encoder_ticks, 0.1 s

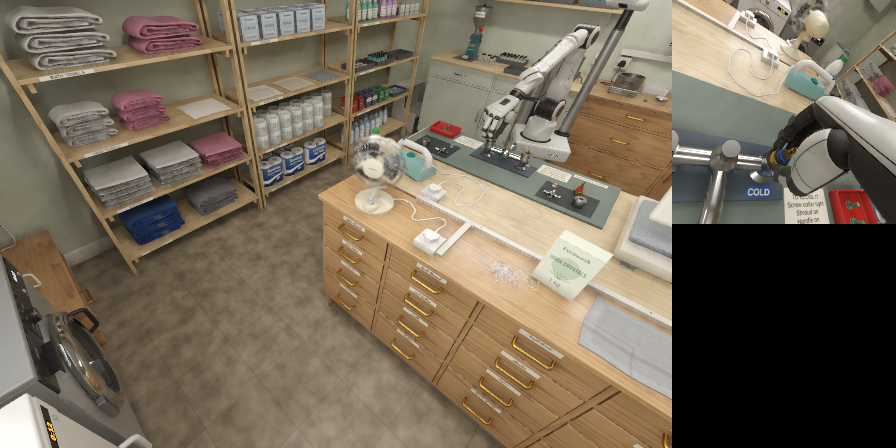R joints 30 -6 121 -23 33 15, 512 -269 981, 1 0 -100, 74 -68 0, 23, tips 20 44 176, 33 88 178, 8 89 177, -14 60 80, -31 59 72. Torso joints 436. Base. Camera 2167 -426 1662, -69 -29 -66, -40 91 2
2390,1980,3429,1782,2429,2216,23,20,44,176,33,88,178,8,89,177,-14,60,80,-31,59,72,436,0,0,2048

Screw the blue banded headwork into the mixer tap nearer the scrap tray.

2344,1992,3414,1596,2509,2472,8,26,83,160,31,68,171,8,70,169,-14,61,80,-30,59,72,436,0,0,2048
